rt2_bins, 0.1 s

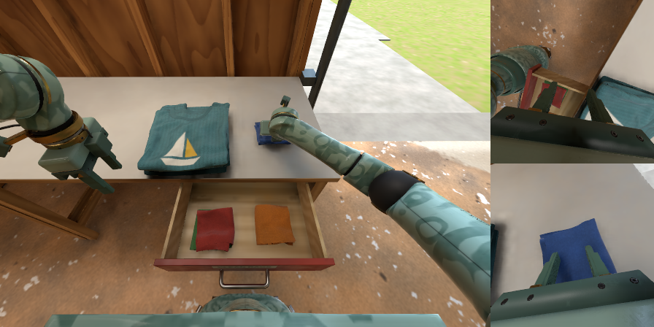R 698 -107 840, 70 0 -71, 0 -100 0, 49. L 392 303 971, 0 0 -100, 98 18 0, 56. Base. Head 0 52. Camera 171 0 1296, 62 0 -78, 0 -100 0

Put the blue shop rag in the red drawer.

0 124 128 128 128 128 128 141 128 128 128 128 128 128 124 128 128 128 128 128
